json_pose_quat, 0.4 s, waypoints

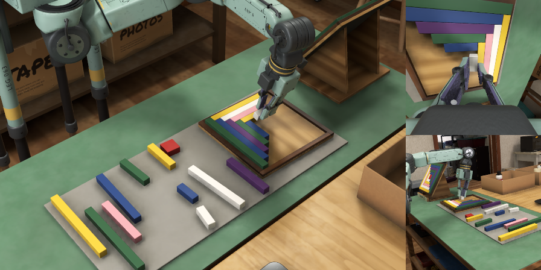R 665 282 872, -26 1 -96, -96 4 26, 17. Base. Camera 1419 -580 1769, -57 50 -66, 66 75 0
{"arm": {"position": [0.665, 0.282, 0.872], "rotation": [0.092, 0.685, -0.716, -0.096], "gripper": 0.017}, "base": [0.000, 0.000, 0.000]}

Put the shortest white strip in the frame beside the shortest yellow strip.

{"arm": {"position": [0.665, 0.281, 0.857], "rotation": [0.092, 0.684, -0.717, -0.095], "gripper": 0.011}}
